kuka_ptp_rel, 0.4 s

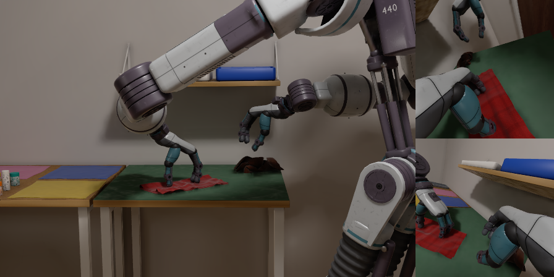R joints 31 54 -55 133 -9 -69 89, 538 -156 899, 35 18 -92, 93 -20 31, 44, tips 21 26 153, 30 90 154, 6 91 154. L joints 67 33 -75 79 96 -60 -67, 656 50 784, 0 0 -100, 16 99 0, 83, tips 21 -6 153, 30 -110 155, 6 -110 155. Torso joints 540. Base. Camera -784 1398 1202, 69 -71 -14, -72 -70 -1

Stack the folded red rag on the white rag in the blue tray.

R: PTP_REL {A1 0.05, A2 -0.03, A3 0.01, A4 -0.07, A5 0.07, A6 0.03, A7 -0.03}
R: GRIP(44.0)
L: PTP_REL {A1 -0.41, A2 -0.37, A3 0.04, A4 -0.79, A5 -0.06, A6 0.20, A7 -0.63}
L: GRIP(83.5)
